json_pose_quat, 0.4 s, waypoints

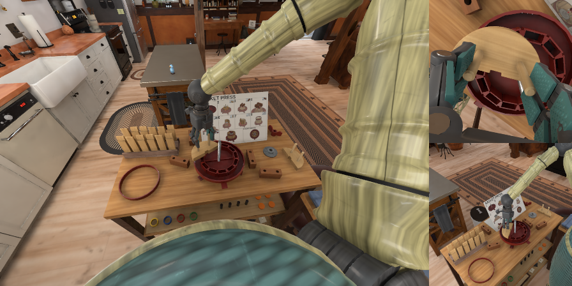R 613 -143 211, 0 1 -100, 29 -96 0, 68. Base. Camera 126 -27 704, 65 -23 -72, -33 -94 0
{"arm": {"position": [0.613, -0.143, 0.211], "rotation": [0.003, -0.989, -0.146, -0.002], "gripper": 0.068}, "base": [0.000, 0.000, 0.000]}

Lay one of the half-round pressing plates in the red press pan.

{"arm": {"position": [0.631, -0.213, 0.200], "rotation": [0.000, -0.997, 0.081, -0.003], "gripper": 0.059}}
